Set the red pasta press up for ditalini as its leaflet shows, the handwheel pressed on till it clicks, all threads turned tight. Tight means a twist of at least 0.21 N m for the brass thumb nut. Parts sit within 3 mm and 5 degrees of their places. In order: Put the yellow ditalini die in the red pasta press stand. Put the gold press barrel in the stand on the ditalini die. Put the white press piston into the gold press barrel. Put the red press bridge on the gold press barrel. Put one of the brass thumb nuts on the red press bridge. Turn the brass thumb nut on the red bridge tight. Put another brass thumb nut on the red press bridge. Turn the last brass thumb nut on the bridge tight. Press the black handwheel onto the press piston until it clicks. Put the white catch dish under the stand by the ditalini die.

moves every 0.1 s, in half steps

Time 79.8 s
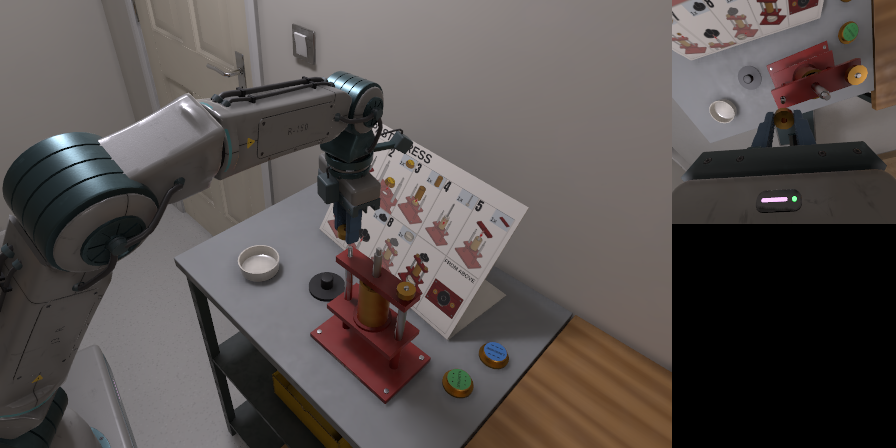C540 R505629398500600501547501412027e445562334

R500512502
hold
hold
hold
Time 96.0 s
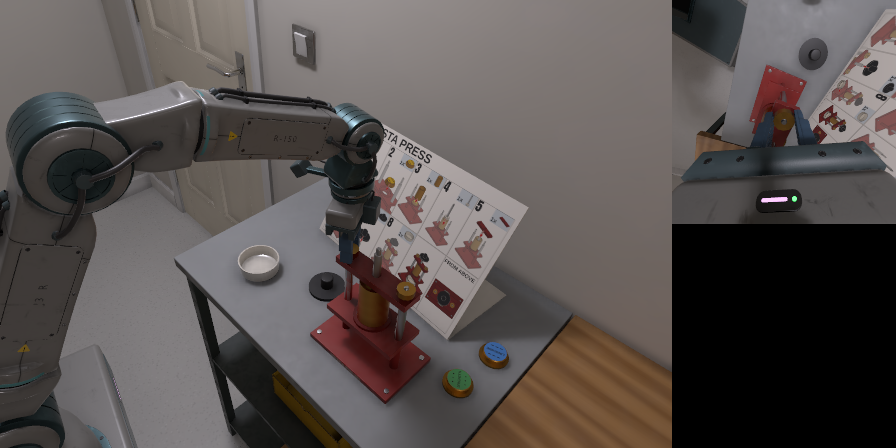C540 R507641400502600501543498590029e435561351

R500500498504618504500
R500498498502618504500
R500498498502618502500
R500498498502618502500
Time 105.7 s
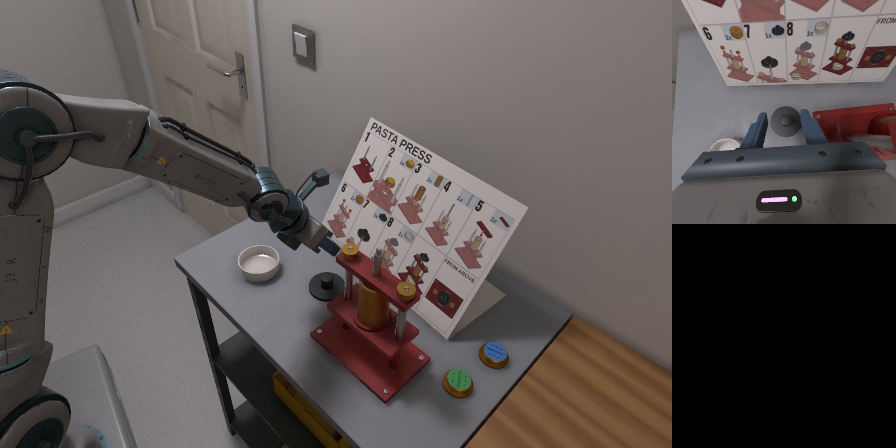C540 R497663427544581539566500425047e417558360

R496594498511502487500
R498572496507502491500e574522493
R496548498505502493500e557518490
R496522500
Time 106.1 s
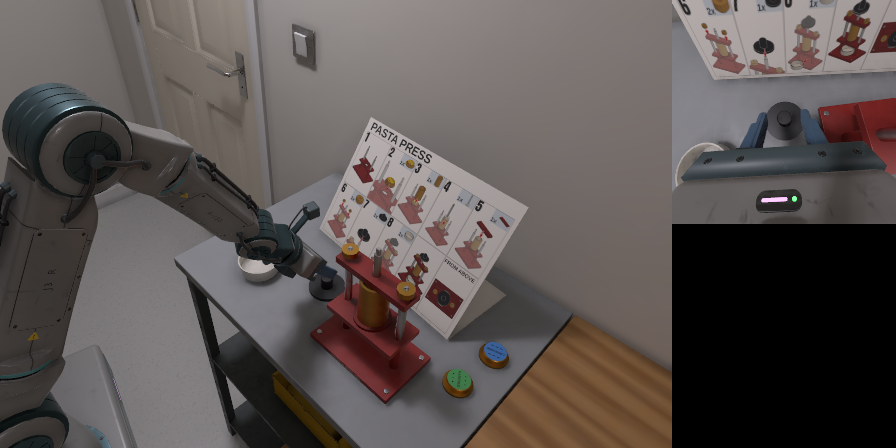C540 R496677427550575543565500424047e430562360

R498506500
hold
hold
R504518504
R509534507500500500497
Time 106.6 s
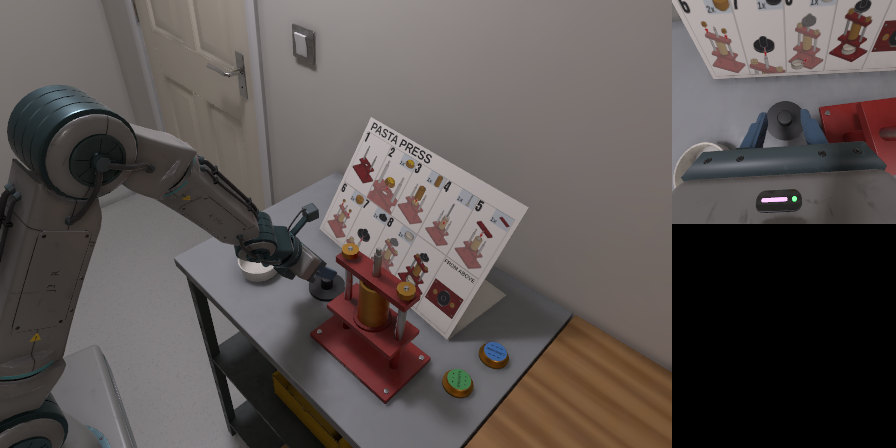C540 R496678427550575543565500424047e433563360

R511548511
R511550511
R509542509
R507532505
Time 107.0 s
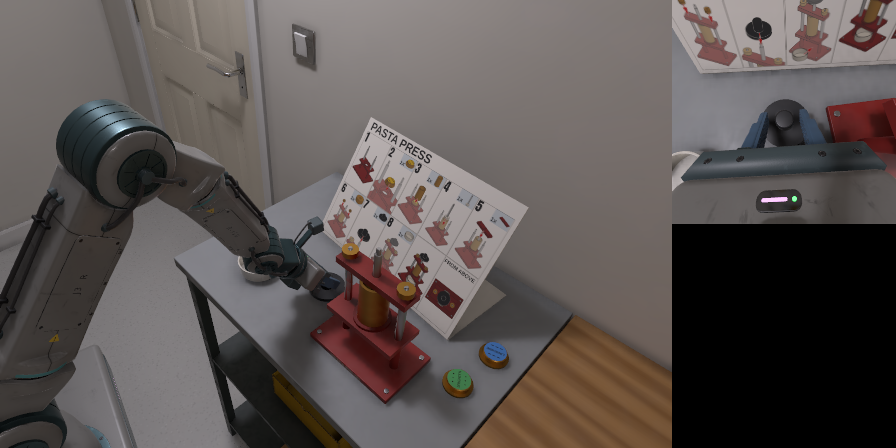C540 R498688429550575543565500424044e441569364

R502516502
R500506500
hold
hold
R500500500500500500469
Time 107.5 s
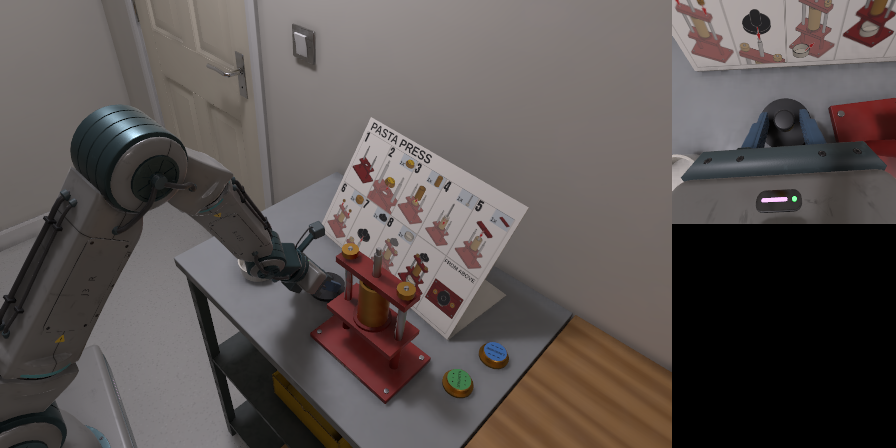C540 R499690429550575543565500424044e443571365

hold
hold
hold
R500486500
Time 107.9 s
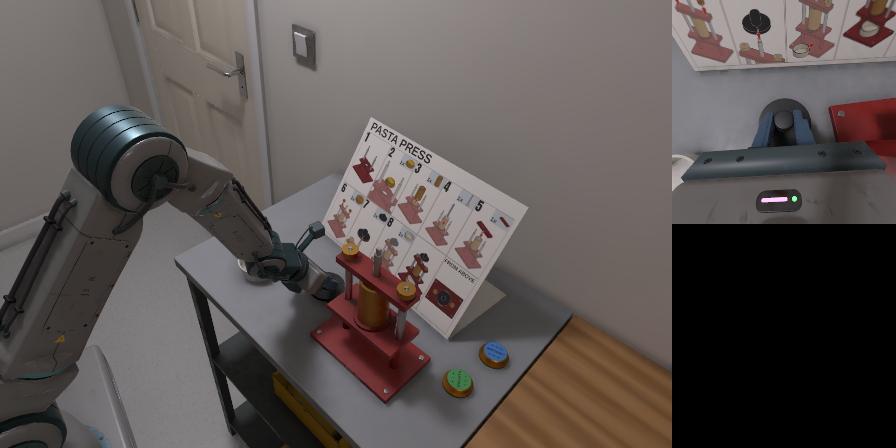C540 R499690429550575543565500424026e443571365

R500460500
R500428498
R500402496
R502388496
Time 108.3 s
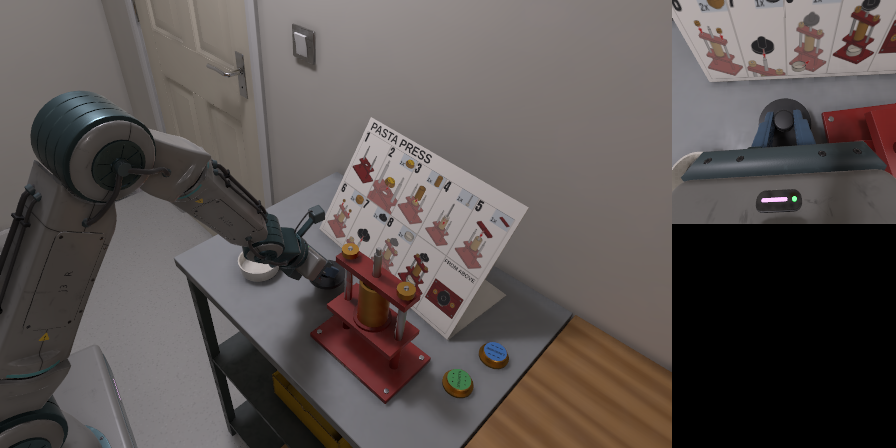C540 R499677429550575543565500424026e433564361

R503384494500498502500
R503384490
R504384481e414472481
R508384477
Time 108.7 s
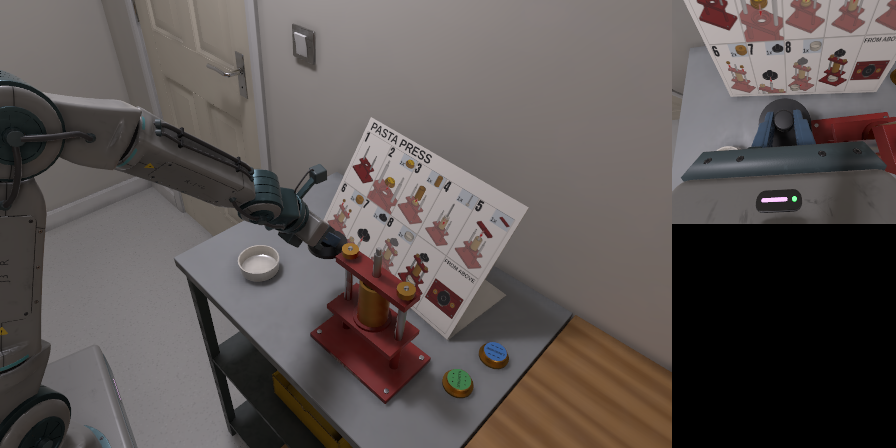C540 R499653427549576544566501425026e413557358

R513388467
R514392460500500500500
R515394450
R518402440
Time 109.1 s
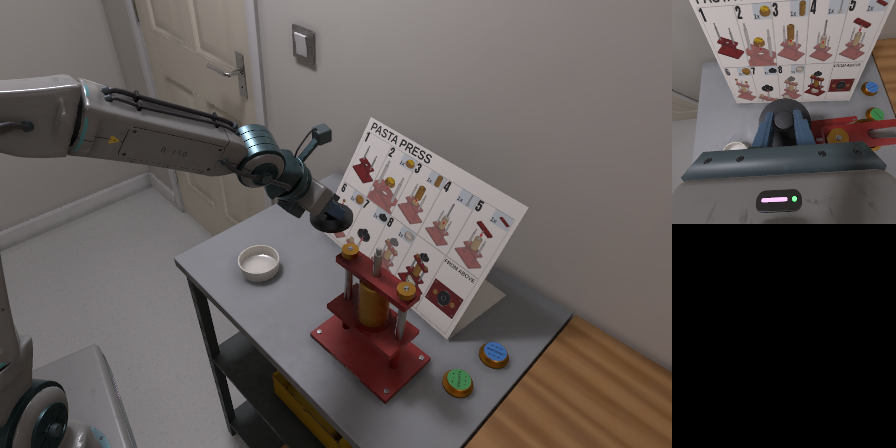C540 R501630419549576544566500425026e406552346

R519410430
R522422419500498500500
R525430409
R526446401
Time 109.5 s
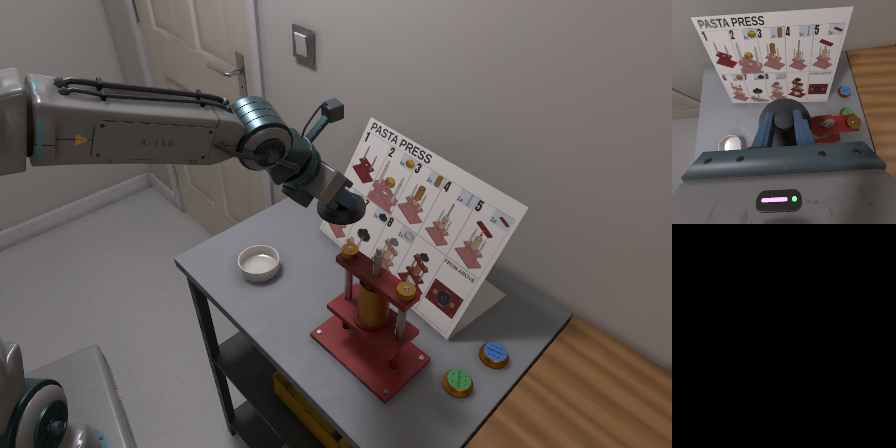C540 R505613403549575544567500426026e405550329

R525460395
R522492403500498500500
R516532422502496500500
R509554451
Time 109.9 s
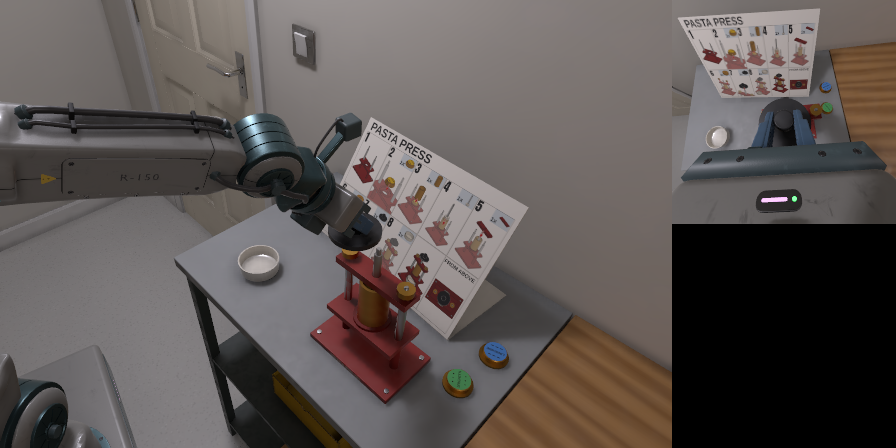C540 R510611383548575545568501427026e405550317

R504550478
R501532494
R500520500
R500510500
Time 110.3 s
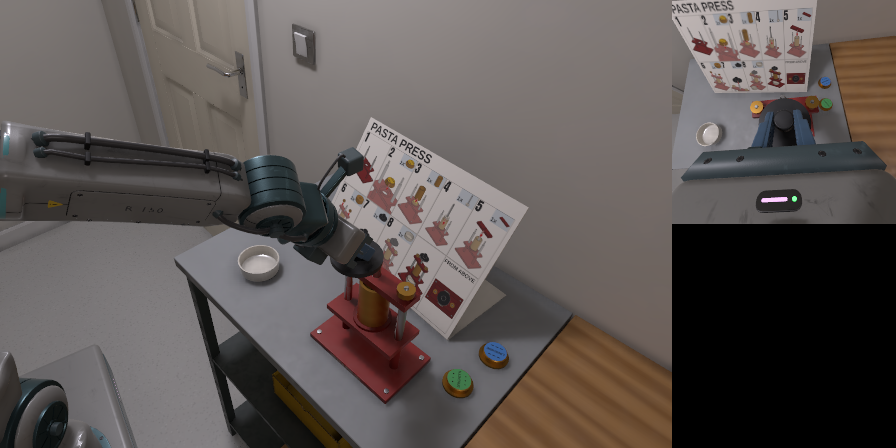C540 R510619381548575546568501427026e405550318

hold
hold
hold
hold
R511500513
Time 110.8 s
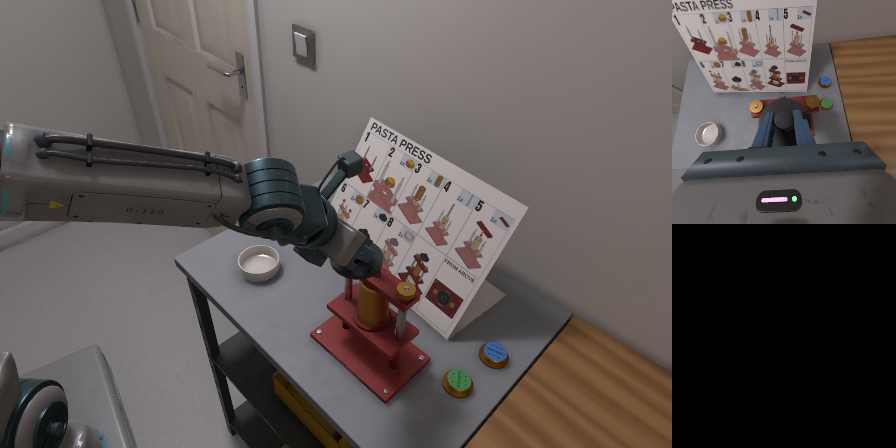C540 R510619381548575545568501427026e405550318

R525502526
R534502535498500500500
R536500537498500498500
R533500531
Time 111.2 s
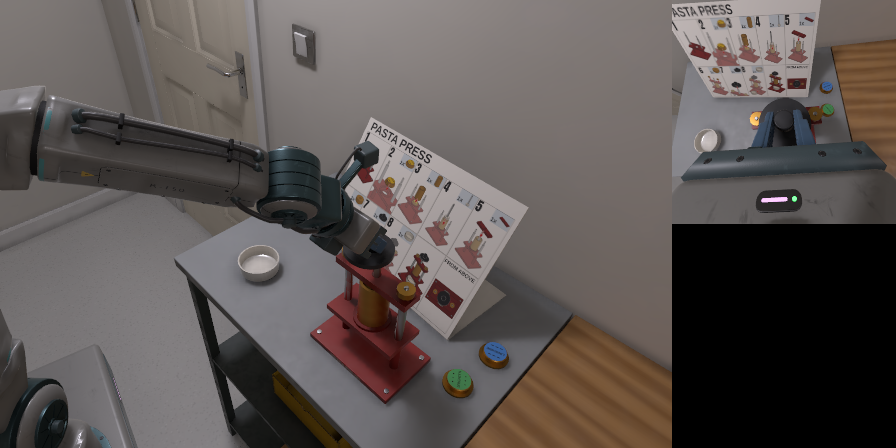C540 R516620387548576545568500427026e407550337

R527502523
R515506513
R504510504
R500514500
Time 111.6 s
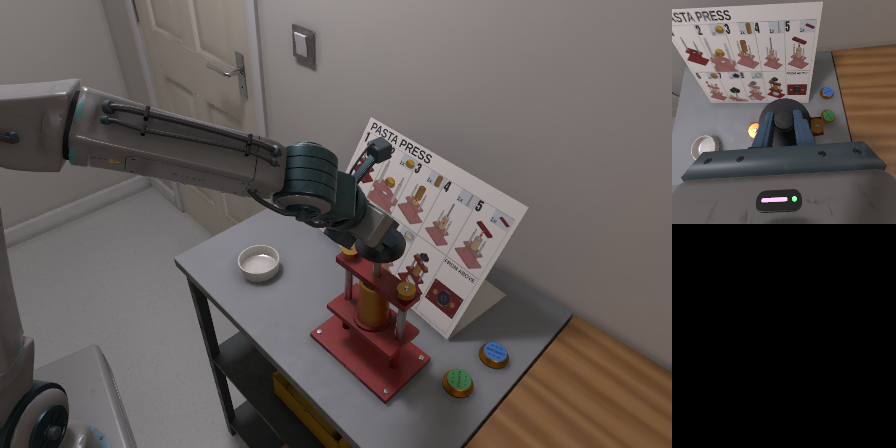C540 R520621390548575545569500427026e409552345

R500516498
R500520500
R498522500
R500516500
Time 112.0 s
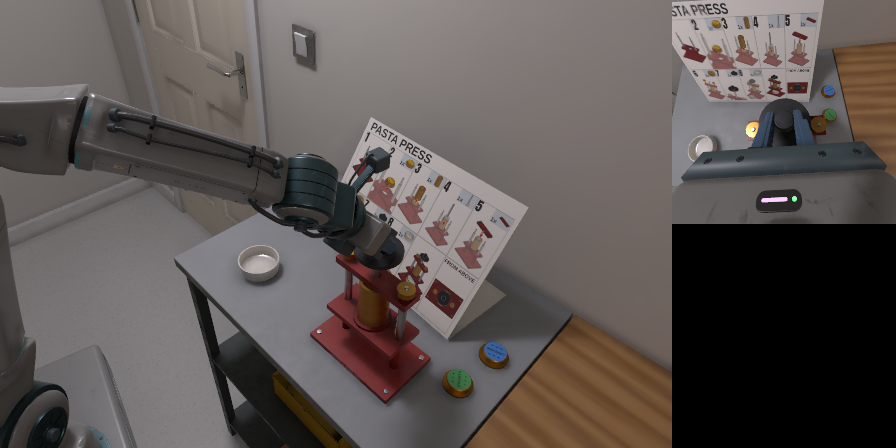C540 R520625390548575545568500427026e410552346

hold
R500506500500500500500
hold
hold
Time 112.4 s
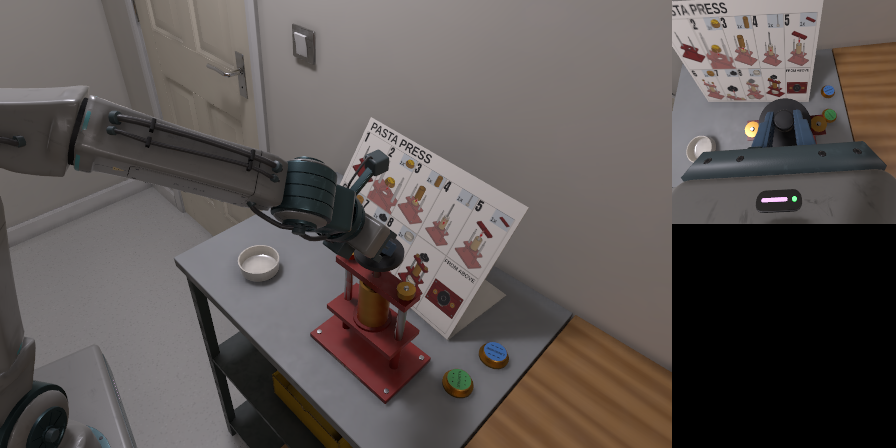C540 R520625390549575545568500427026e410552346

R500512500
R500518502
R500522502
R500528502
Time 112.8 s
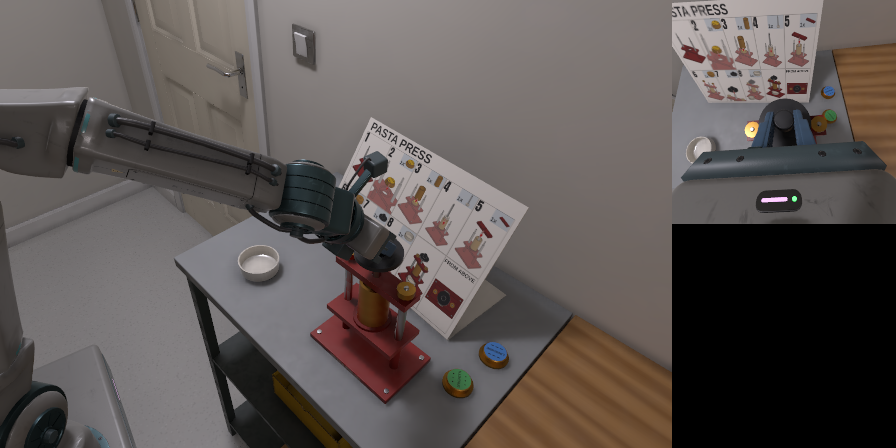C540 R520625390549574546568500427026e410552346

hold
R500526500
R500516500
R500506500
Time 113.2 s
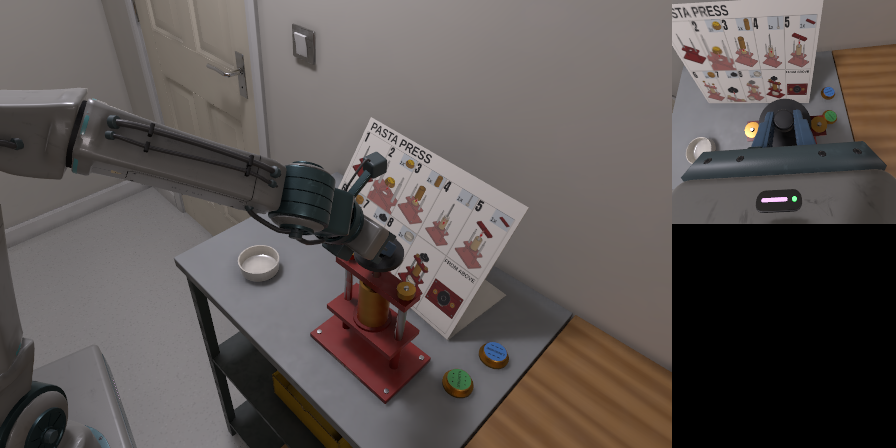C540 R520625390550574546568500427026e410552345

R500504500
hold
hold
R500504500498500502516
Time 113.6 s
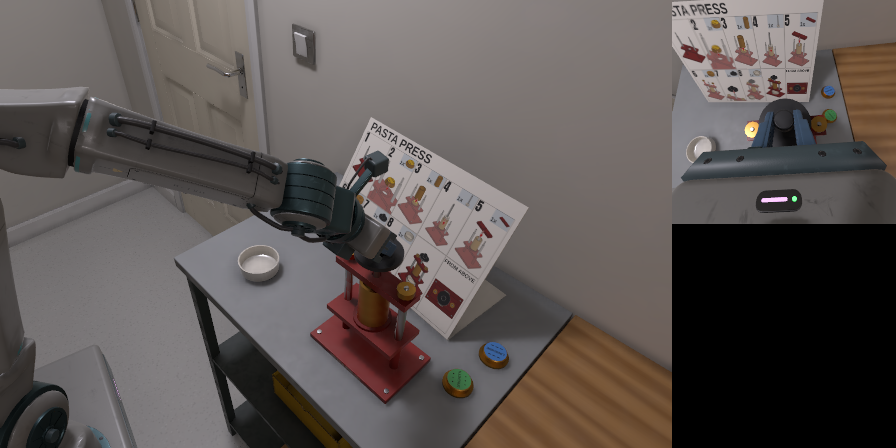C540 R520625390549574546568500427026e410552345

hold
hold
hold
R498498498
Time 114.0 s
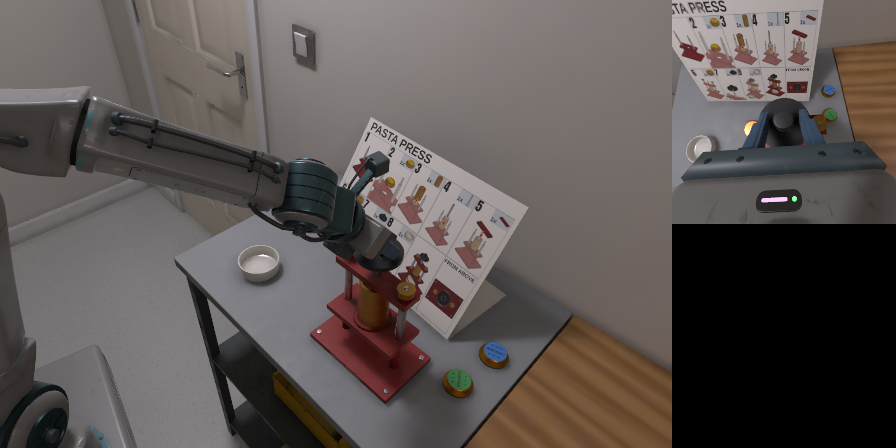C540 R520626390548575545568500427042e410552346

R489482489
R474462483500498500500
R457442490502488500500
R443438510502476498500
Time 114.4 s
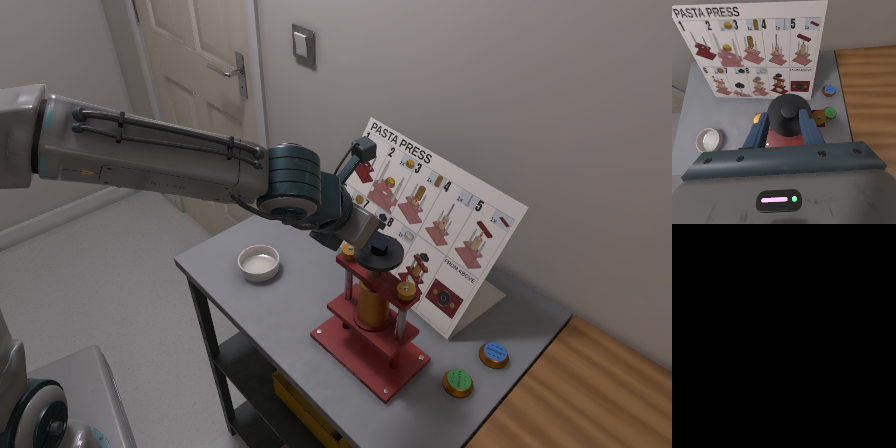C540 R513617388546575548572500431042e406550335

R431460533502466498500
R419490552502464498506
R416524565502466500500
R421544568502470500513e508502483
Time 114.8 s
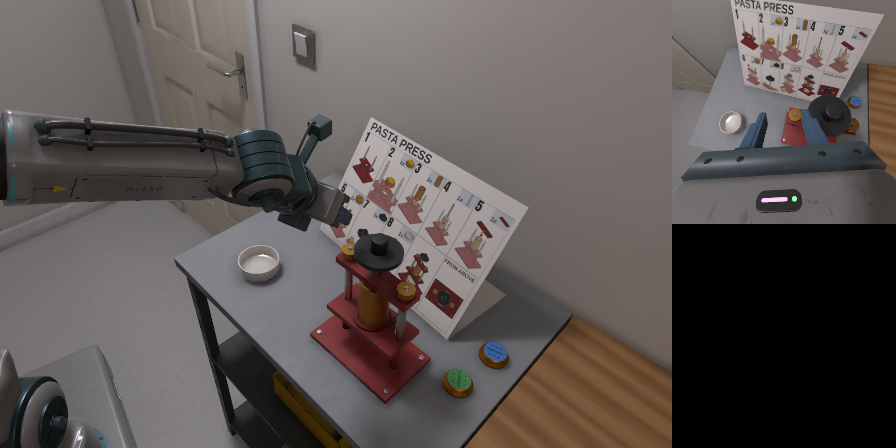C540 R499616397536574557585499448048e406550318

R426560566502474500500
R432568561502476500514
R439572552502480502500
R445570548502482502511
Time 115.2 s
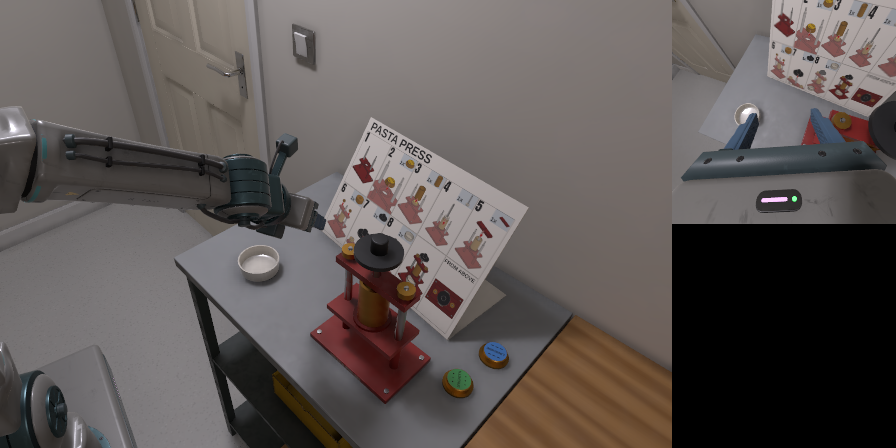C540 R484631411524573564593500464086e407550323

R448570545502484500500e458504617
R447576548502482498507
R450586545502484500500
R450588545502484500505
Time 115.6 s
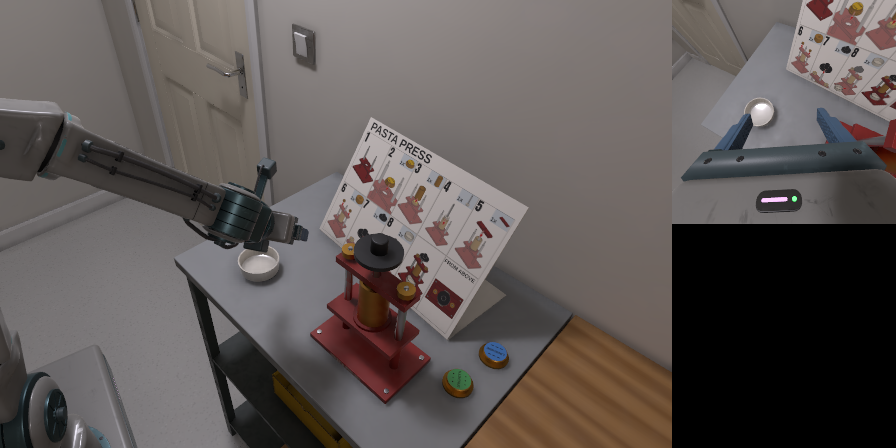C540 R473647421517572567597500476098e401552347

R448588545502484500500
R450590543502482500504e495540605
R454590541502484500500e495546605
R456588539502486500506e494550599
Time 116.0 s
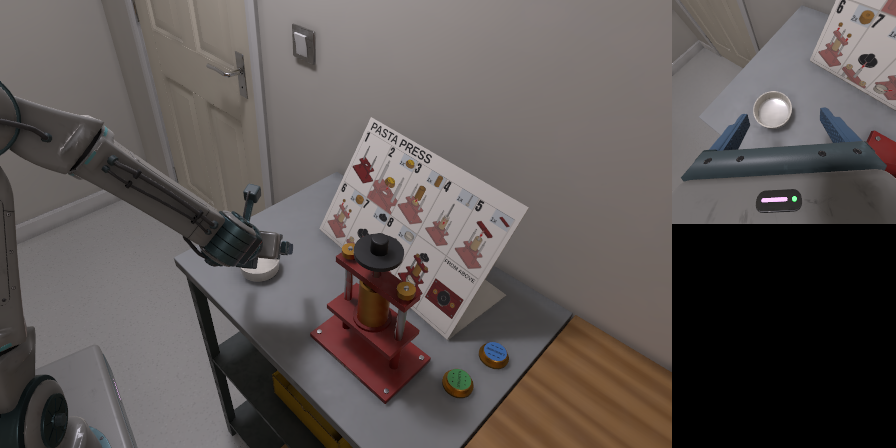C540 R463666430509571569599500487108e399560368

R461574532502488500500
R472556523502490500500
R483532514
hold
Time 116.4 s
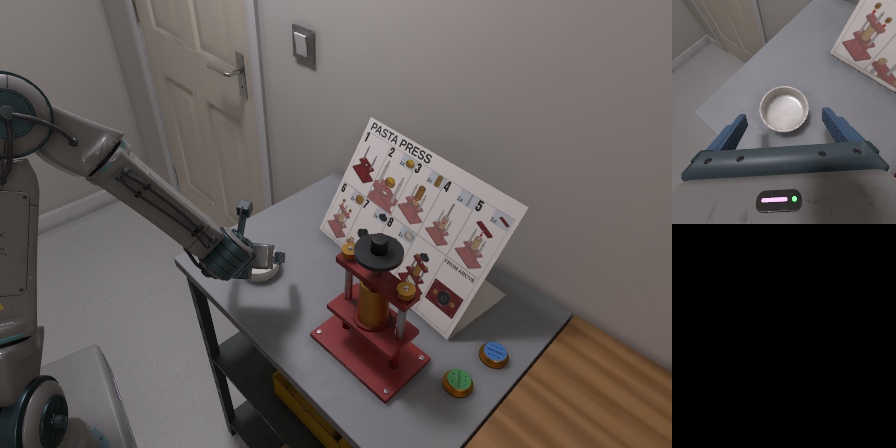C540 R458676435505571571600500493108e399567380

hold
hold
R500502502
R501518512
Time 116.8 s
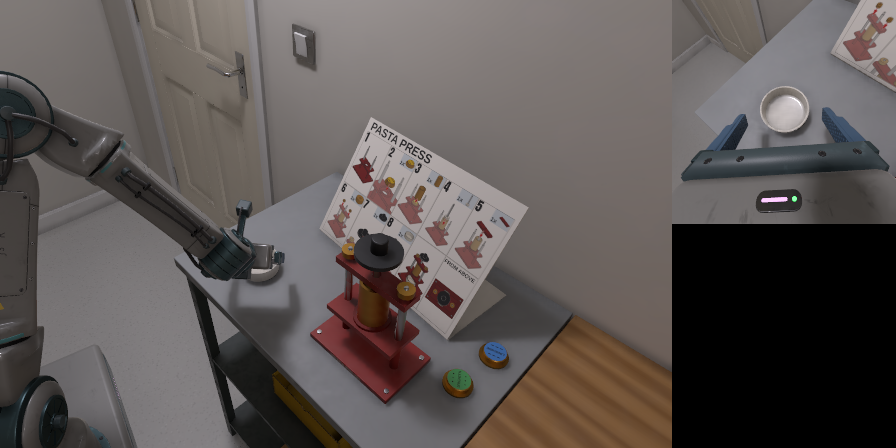C540 R458677435505571571600500493108e399567381

R502536522500500500497
R503550528
R503552528
R502546520e501544546
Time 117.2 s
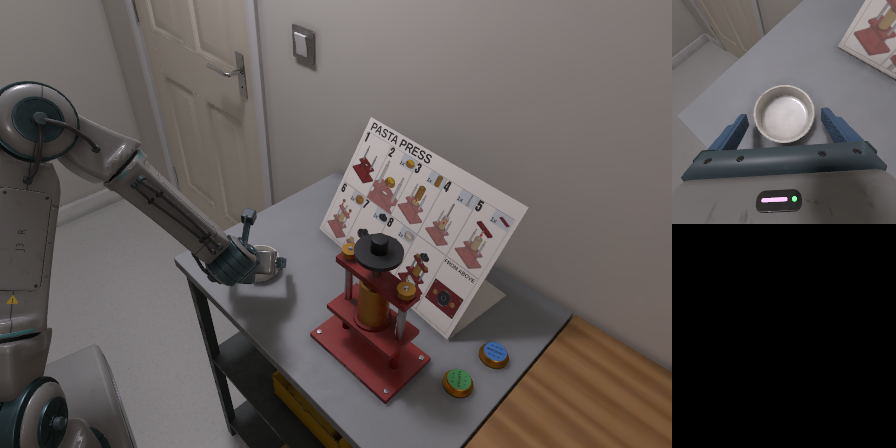C540 R459686440505571571600501493105e401575390

R501536512
R501520506
hold
R500500500
hold
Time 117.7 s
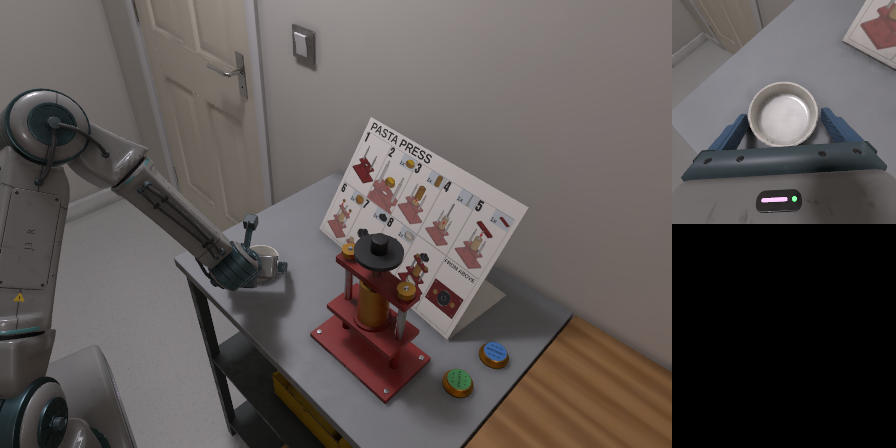C540 R459690441505571571600500493105e401580394

R500500500500500498471
hold
R500500498500500500500
hold
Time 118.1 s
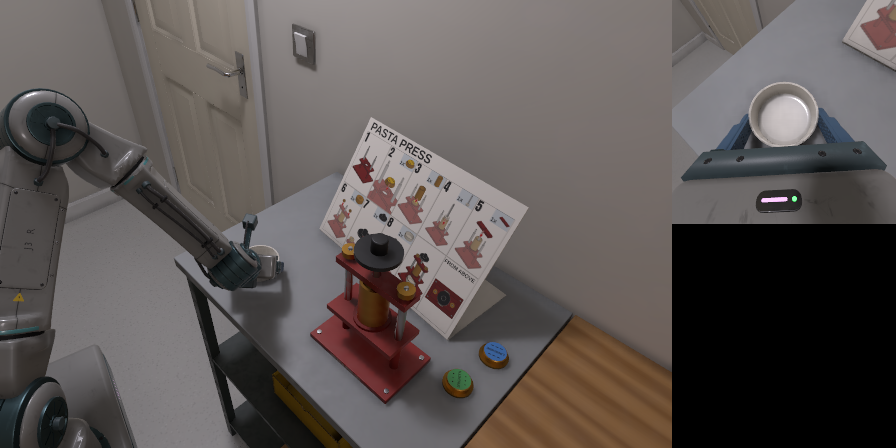C540 R459690441505571571600500493090e400580394

R500496498
R500476498
R503452494500502500500
R515438468500508500500
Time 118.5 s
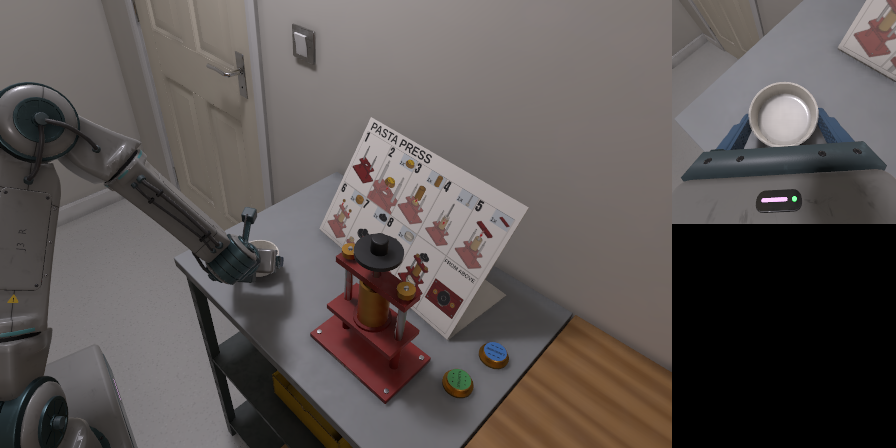C540 R459684440506571570600500492090e400576391

R528436439500516500500e499444436
R538440420500522500500e501446430
R541444411500524500500e504448425
R545452407500524500500e510452423
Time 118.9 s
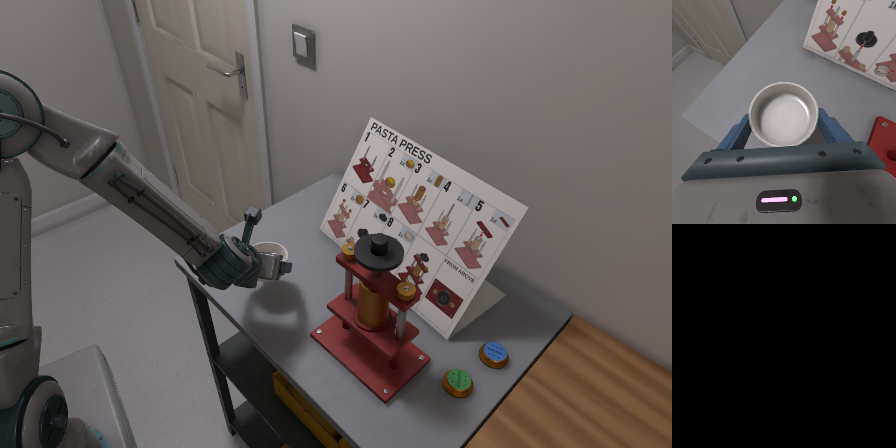C540 R467672424517571569597500477090e400564376

R547456405500524502500e512456422
R547462405500524502500
R548466403500524500500
R550472400500524500500
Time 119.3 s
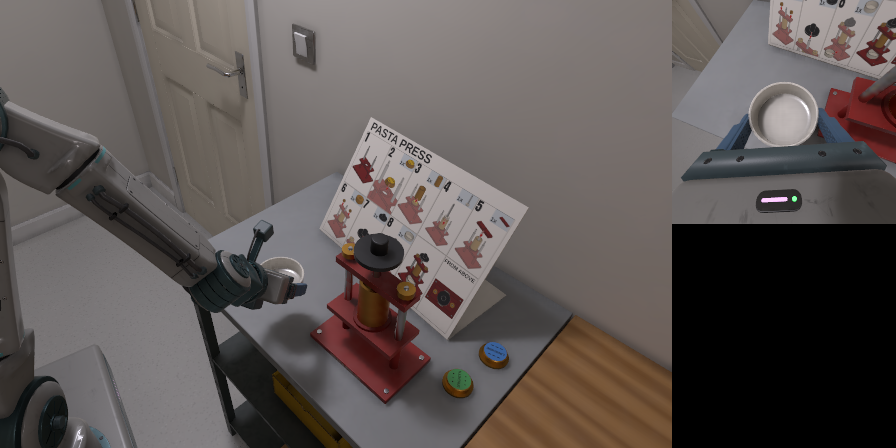C540 R476664404528570565592500460090e403556360

R550476400500524500500e514478436
R550484400500524500500
R552492400500524500500
R556504402500526500500
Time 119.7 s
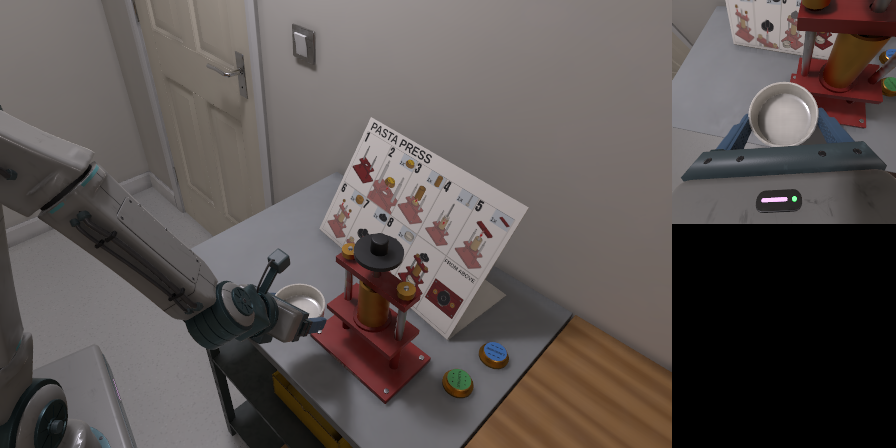C540 R487661383538570560584501445090e406553350

R559520410500528500500
R558548436500528500500
R554574462498528500500e577568625
R541582486498522498500e572576617
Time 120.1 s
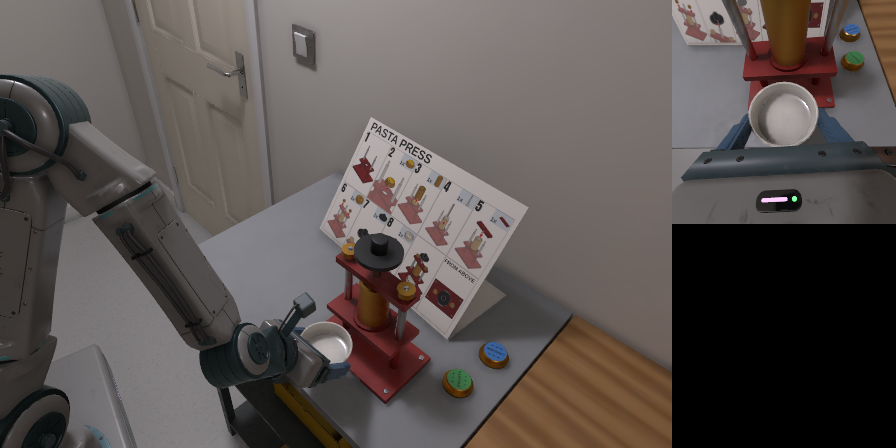C540 R498673371549571551572501430090e418561365

R522572502500514498500e557570587
R506550503
R502532502
hold
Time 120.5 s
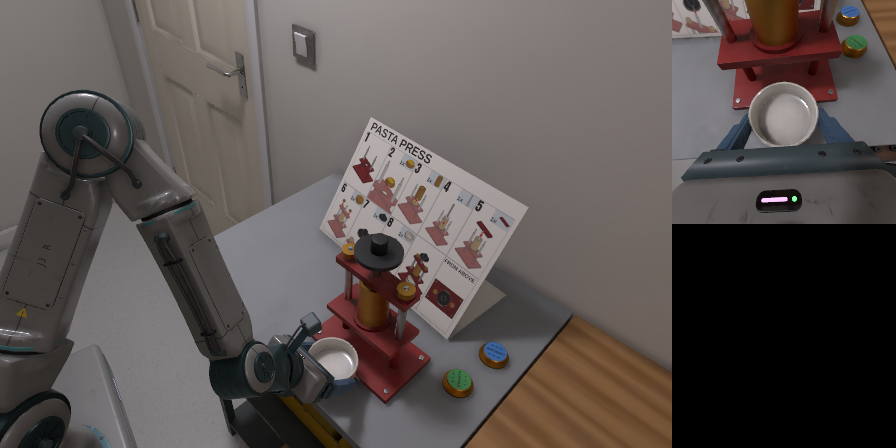C540 R500682371551570549569501427090e428571378

R500504500
hold
hold
R518506518
R538512536498500500500
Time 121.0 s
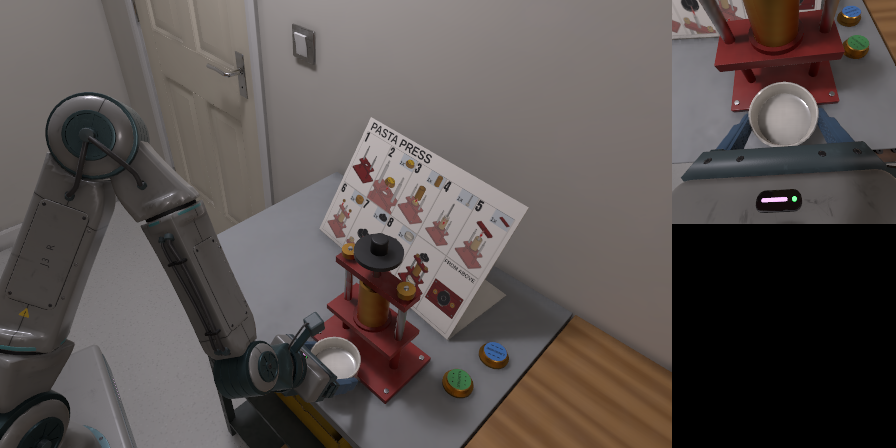C540 R502683373551570549569501427090e429573379

R553518551
R556516553e515534531
R547514545500500500500e515532527
R536512537
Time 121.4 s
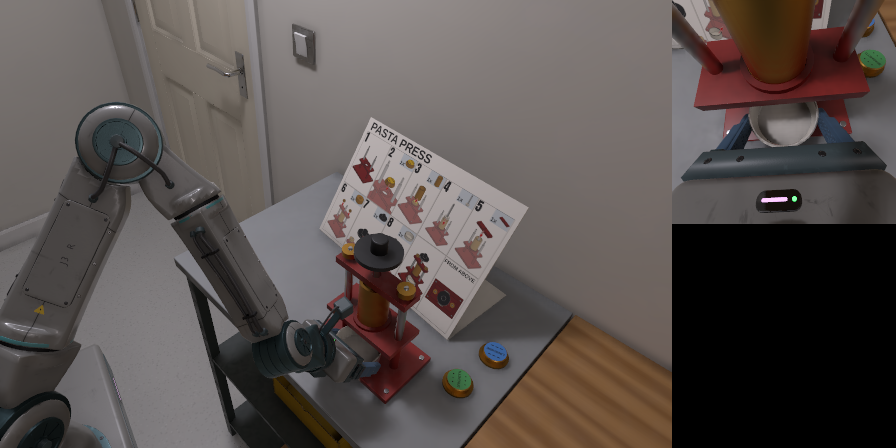C540 R513687384551571549569500428090e431579385

R520508520
R507504505500500500510
R500502500500498502508
hold
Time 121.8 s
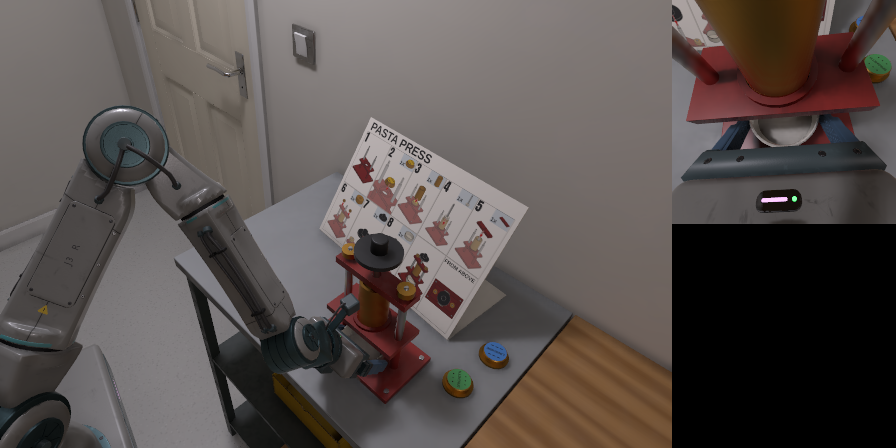C540 R514688385550571549569500428098e433581386

R500500500500500500500
R498500500
hold
hold
hold
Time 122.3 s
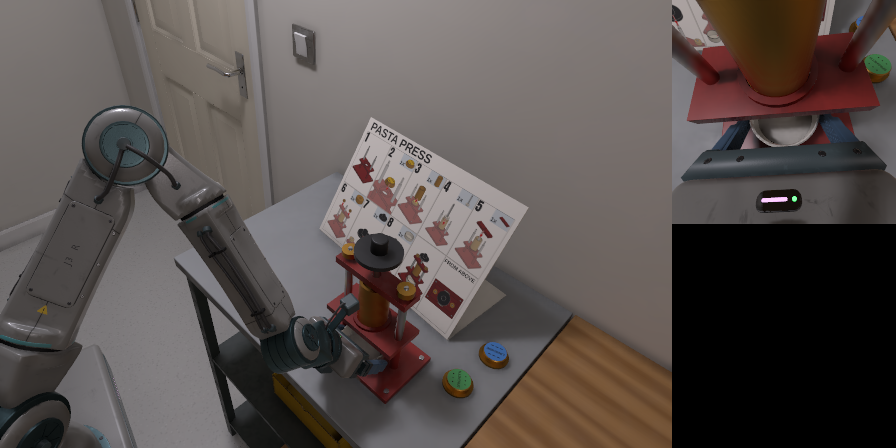C540 R514687385551571549569500428098e432580386

R480500480500500500497
R462500462500500500494
R455498454
R462498462e495492492
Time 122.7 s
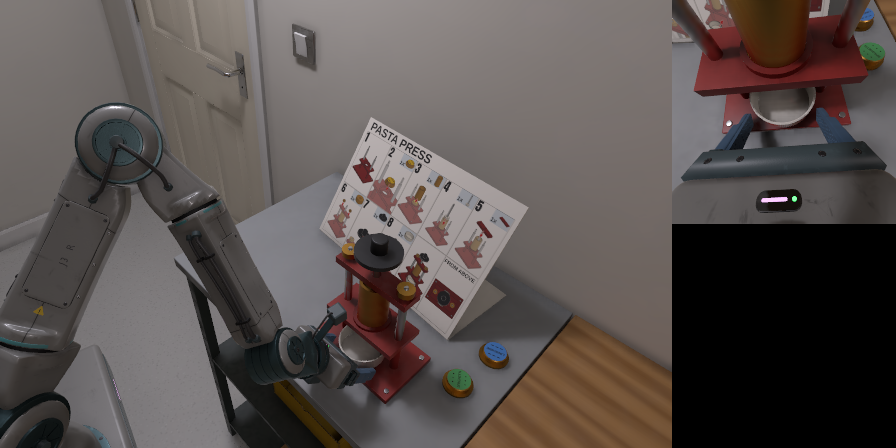C540 R508687379551571549569500428092e432578384

R476500478
hold
R500500500
R502500500500500500460
